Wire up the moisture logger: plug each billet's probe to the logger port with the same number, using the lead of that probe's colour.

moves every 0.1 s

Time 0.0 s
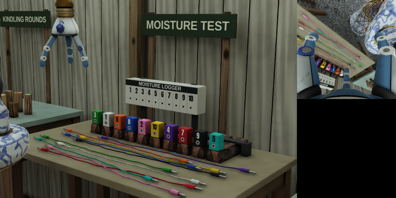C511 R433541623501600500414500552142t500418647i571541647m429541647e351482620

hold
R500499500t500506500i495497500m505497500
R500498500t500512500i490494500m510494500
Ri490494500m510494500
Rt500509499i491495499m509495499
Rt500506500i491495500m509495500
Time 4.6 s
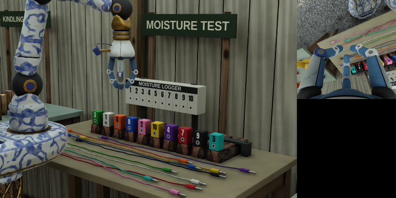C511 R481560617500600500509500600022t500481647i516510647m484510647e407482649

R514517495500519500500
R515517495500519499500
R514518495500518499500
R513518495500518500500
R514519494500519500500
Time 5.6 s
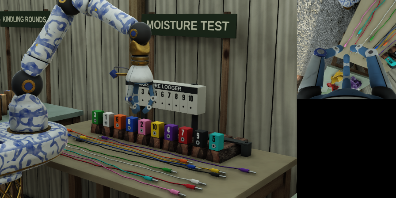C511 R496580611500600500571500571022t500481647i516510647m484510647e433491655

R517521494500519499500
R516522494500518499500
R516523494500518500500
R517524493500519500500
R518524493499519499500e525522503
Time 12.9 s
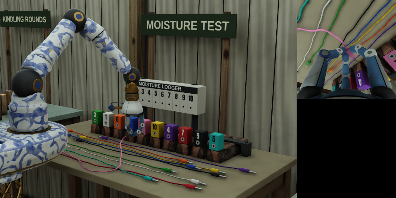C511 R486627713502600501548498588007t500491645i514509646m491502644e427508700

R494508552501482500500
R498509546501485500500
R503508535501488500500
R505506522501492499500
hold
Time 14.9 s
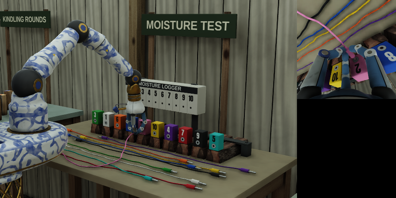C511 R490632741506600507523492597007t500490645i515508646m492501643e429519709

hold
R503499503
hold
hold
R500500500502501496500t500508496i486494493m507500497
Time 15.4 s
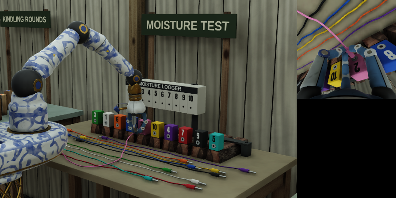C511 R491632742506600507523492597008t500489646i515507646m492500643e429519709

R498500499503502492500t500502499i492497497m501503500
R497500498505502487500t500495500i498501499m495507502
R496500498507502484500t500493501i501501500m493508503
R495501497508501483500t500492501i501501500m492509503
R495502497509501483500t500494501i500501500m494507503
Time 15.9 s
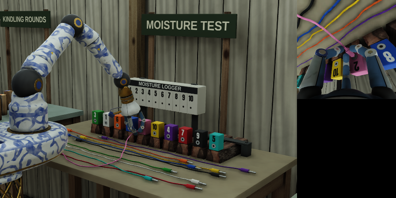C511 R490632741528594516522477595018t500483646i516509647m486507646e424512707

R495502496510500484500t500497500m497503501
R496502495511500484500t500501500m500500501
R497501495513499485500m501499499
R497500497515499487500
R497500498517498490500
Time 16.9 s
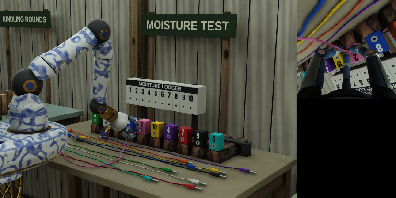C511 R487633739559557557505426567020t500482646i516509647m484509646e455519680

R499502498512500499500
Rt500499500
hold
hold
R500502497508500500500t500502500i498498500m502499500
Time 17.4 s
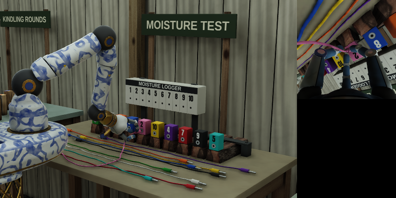C511 R487633738560550563505420559020t500482646i516509647m484509646e459523678

R500502495516501500500t500504500i496497500m504498500
R500502495519502501500t500504500m504498500
R499502498518502501500t500504500i496497500m504498500
R501501502512501500500t500504500i495497500m504498500
R505500505t500504500i496498500m504498500
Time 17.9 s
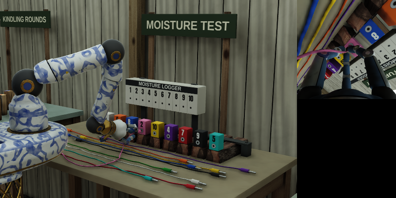C511 R487633737561532573507407535009t500487646i511506647m489506647e468537672

R506499507t500504498i494497497m506497497
R506499508t500512494i484491490m516491490
R508499510t500514493i483490489m517490489
R510500513t500517490i478489485m520489486
R512501514t500520488i474487481m524487482
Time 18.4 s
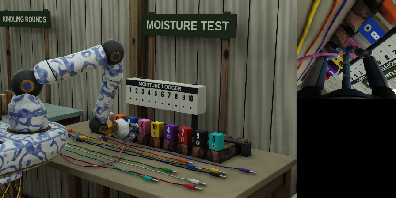C511 R489633741561531573506406534003t500489646i509503646m492504645e467537673

R511501512i475487482m524488483
R510502511m523488483
R510502511i474488482m524488483
hold
Rt500522487i473488481m524488482
R509503510t500522487
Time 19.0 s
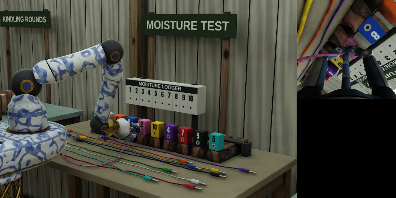C511 R490632742561531573506406534004t500489646i509502645m492502644e467536674

R505503505t500515491i480492487m517492488
R501502499t500503497i495501497m503501498
R499501492497501502500t500493500i506507501m493506502
R499497486494501505500t500492501i508507501m491507502
R499487482490500508500t500491501i508506501m490506502
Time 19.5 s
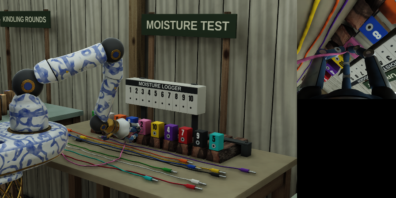C511 R490633740561533572508407536009t500486645i511506646m490505645e467533672

R499478484487499509500t500496501i505503501m495503501
R490474489487496506500t500499500i501501500
R480474495489492500500
R471479504489488497500
R466485512488486496500
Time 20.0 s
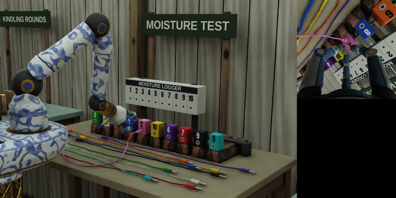C511 R482621735551553568509418557023t500480646i517510646m483510646e452509669

R466491517487486496500
R468496519487486496500
R471498519487486496500
R472499519487486497500
R473500518487486497500
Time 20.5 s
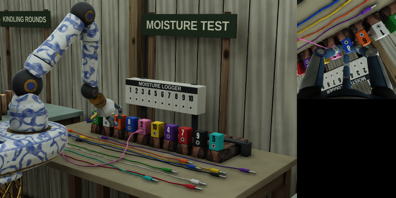C511 R465619744538566565487434574023t500480646i517510646m483510646e438500678

R475501518487485497500
R476502518487485497500
R477502518487486498500
R478502518487486498500
R479503517487486498500
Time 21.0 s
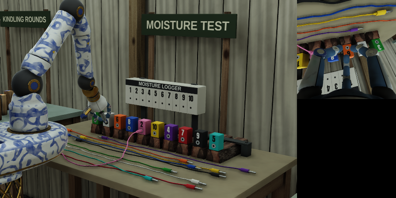C511 R452620754525579557463454581023t500480646i517510646m483510646e427497685

R480504517487485498500
R480504517487485498500
R481504516487486498500
R481504516488486499500
R481504516488485499500
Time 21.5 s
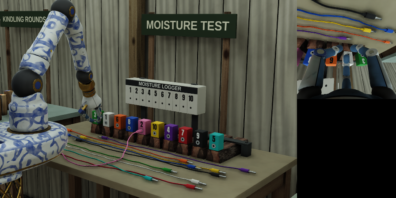C511 R441623762514590542441473576023t500480646i517510646m483510646e417498694

R482505516488485499500
R482505516488485499500
R483506516488485500500
R484506516488484500500e495514518
R484506515489484500500
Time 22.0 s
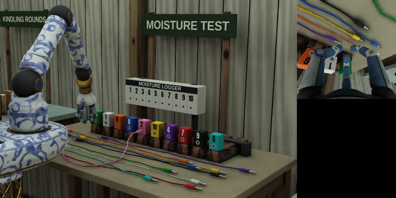C511 R431626770505597524421489560023t500480646i517510646m483510646e413504704

R483507515489484500500
R484508515490484500500
R485509515490484500500
R486510513490485500500
R490510509492487500500
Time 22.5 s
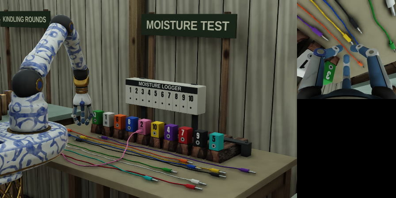C511 R423631777501600505407499536023t500480646i517510646m483510646e412514714

R494508506494491500500
R498504503497495500500
R499502501
hold
hold
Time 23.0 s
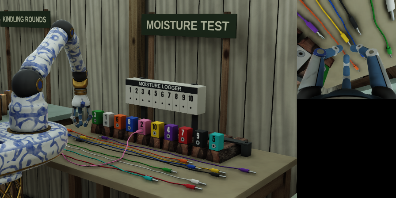C511 R421633779500600500404500528023t500480646i517510646m483510646e412518717

R507505494
R514511489
R514520490
R509525493
R505525496
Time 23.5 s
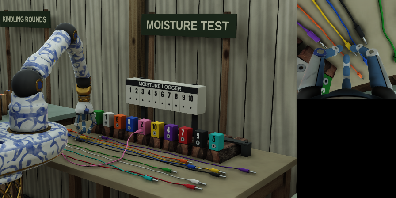C511 R426642775500600500404500528023t500480646i517510646m483510646e415521717

R503521498
R501516499
R500512500
hold
R500505500t500501500
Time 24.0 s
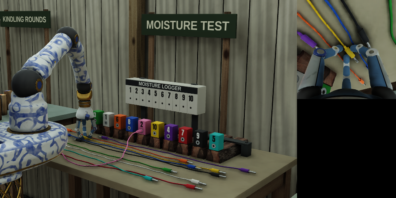C511 R426647775500600500404500528023t500481646i517510646m484509646e417525720

Rt500505498i495497498m505497498
Rt500508496i490494495m510494495
Rt500510496i487492494m513492494
Rt500507497i490494495m510495495
Ri490494496m509497496
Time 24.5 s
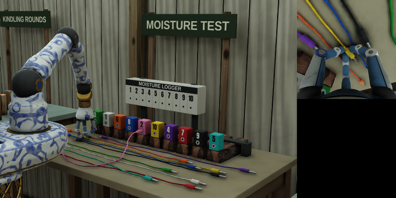C511 R426648775500600500404500528012t500487644i514508644m489504643e417526720

Rt500505498i489494495m508498496
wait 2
R500501500
R500497500t500505498
R501489499500504500500
R502479498500508500500i489493495m508499497
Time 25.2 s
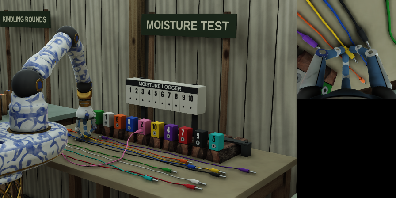C511 R427645774500600500405500531011t500487644i514509645m489503643e416524719

R506468494500513500500
R511462488501517500500
R518462482501519500500
R523467477500519500500
R527474473499519501500
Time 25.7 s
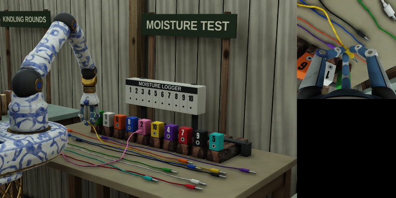C511 R435627766500600501419500559010t500487644i514509645m490503643e416511709

R530480470500519501500
R532486469500519500500e505485482
R533490469500519500500
R534493469500519500500
R535496468500519500500
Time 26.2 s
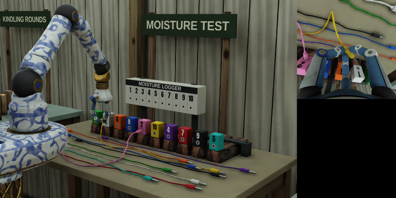C511 R452621749500600502445499583010t500487644i514509645m490503643e420503699

R535499468499519500500
R535501470500519500500
R536503470500519500500
R537505470500519500500
R537507472500519499500
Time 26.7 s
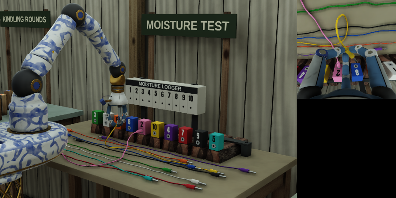C511 R471623733500600502477498597010t500487644i514509645m490503643e428502693

R537508473500519499500
R538509474500519500500
R539511477500519500500
R540513482500519499500
R540514487500518499500
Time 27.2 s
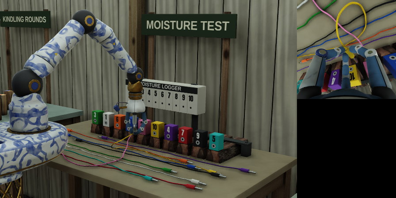C511 R490628722501600502508498600010t500487644i514509645m490503643e438508691

R533513496500514499500e517521507
R523510504500511500500e511518509
R511505505e505510506
R503502502501502499500e501503502
hold
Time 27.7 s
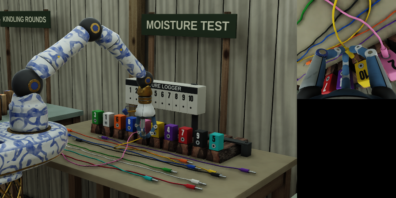C511 R500632722502600502524498597010t500487644i514509645m490503643e444516694

hold
hold
R500499500
hold
R500498500
hold
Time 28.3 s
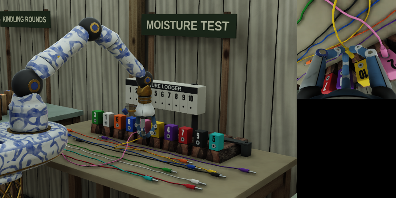C511 R500632722502600502524497597010t500487644i514509645m490503643e444515694

hold
hold
R502501505500501500500
R504502509500502500500
R505502510
R506500508
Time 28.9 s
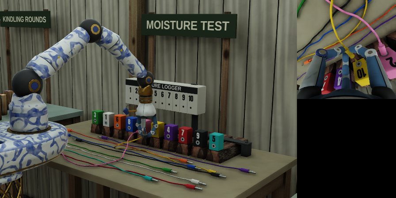C511 R501632725502600502526498597010t500487644i514509645m490503643e444517695

R506499507
R506500506
R504501505503500498500
R503501504506500496500
R504499504505500496500
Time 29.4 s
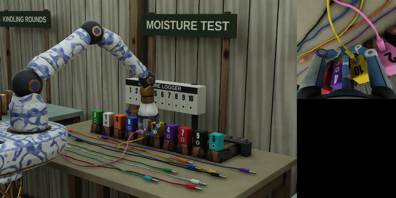C511 R504633728505600506526493596010t500487644i514509645m490503643e445518695

R505499505
R506500507i488493493
R506500507
R504500506m506501498
Rt500506497i488495494
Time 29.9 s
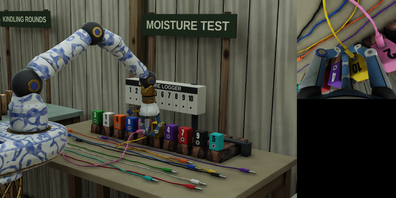C511 R506632730506600507526492596010t500486645i514507645m491501642e446520695

hold
hold
R500500500501501496500t500504498i494498497m503501499
R498500499503501492500t500500501i499500500m500501500
R496500498505501487500t500499500i501500500m499500500
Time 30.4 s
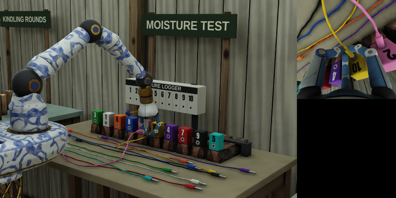C511 R506632730514599510526487596012t500485645i515507646m490501643e444517695

R496501498507501484500t500498500i501500500m499501500
R495501497508501483500t500498500m499501500
R495501496508501483500
R495501496509500484500t500499500
R495502496511499484500
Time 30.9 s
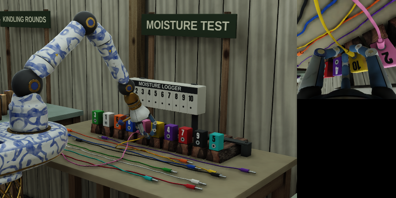C511 R504633729542588523520466592015t500483645i516508645m488502643e439510692

R496502495513499486500
R496501495514498487500
R497501496516498489500t500501500m501500499
R497501497518498492500
R497502496519498494500m499500500
